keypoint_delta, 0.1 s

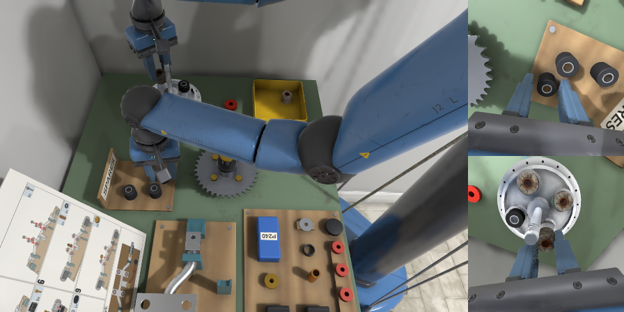R -159 526 595, 0 100 0, -81 0 -59, 27. L -140 641 382, 0 100 0, -99 0 -17, 38. Base. Camera 676, 3 83 56, 100 -4 0

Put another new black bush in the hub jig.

R500500500492500494508500506 L500500500520500504479500496 B500500500
